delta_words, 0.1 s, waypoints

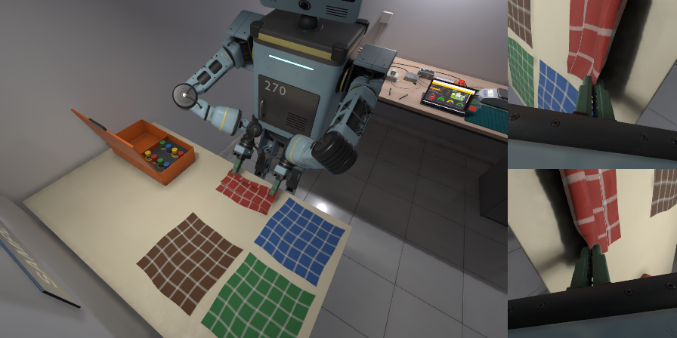R -41 793 695, -37 74 -56, -40 -67 -63, 4. L 125 795 585, -37 74 -56, 40 67 62, 4. Base. Camera 831, 4 74 67, 100 -6 0

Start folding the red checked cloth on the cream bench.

R right 0 tipaway 0 open 23 L near 1 tipaway 0 open 26 B500500500
